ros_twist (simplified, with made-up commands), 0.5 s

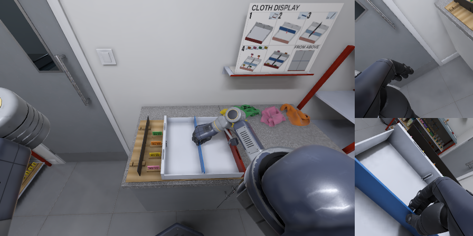R 412 -318 70, 16 2 -99, 33 94 7, 0, tips 15 40 124, 21 53 125, 4 52 125, -13 51 121, -27 49 109. L 357 383 264, 0 0 -100, -94 34 0, 96, tips 15 12 123, 21 -106 124, 4 -106 125, -13 -107 122, -28 -104 102. Base. Head -26 44. Camera 106 -37 646, 64 -32 -70, -44 -90 0

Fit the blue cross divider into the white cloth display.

right_twist: {linear: {x: -0.001, y: 0.000, z: -0.006}, angular: {x: -0.01, y: 0.01, z: 0.00}}
right_gripper: {position: 0.000}
right_thumb: {thumb_x: 0.000, thumb_y: 0.000, thumb_z: 0.000}
right_index: {index_x: 0.000, index_y: 0.000, index_z: 0.000}
right_middle: {middle_x: 0.000, middle_y: 0.000, middle_z: 0.000}
right_ring: {ring_x: 0.000, ring_y: 0.000, ring_z: 0.000}
right_little: {little_x: 0.000, little_y: 0.000, little_z: 0.000}
left_twist: {linear: {x: -0.001, y: 0.000, z: 0.000}, angular: {x: 0.00, y: 0.00, z: 0.00}}
left_gripper: {position: 0.096}
left_thumb: {thumb_x: 0.000, thumb_y: 0.000, thumb_z: 0.000}
left_index: {index_x: 0.000, index_y: 0.000, index_z: 0.000}
left_middle: {middle_x: 0.000, middle_y: 0.000, middle_z: 0.000}
left_ring: {ring_x: 0.000, ring_y: 0.000, ring_z: 0.000}
left_little: {little_x: 0.000, little_y: 0.000, little_z: 0.000}
cmd_vel: {linear: {x: 0.000, y: 0.000}, angular: {z: 0.000}}
head: {pan: 0.00, tilt: 0.00}
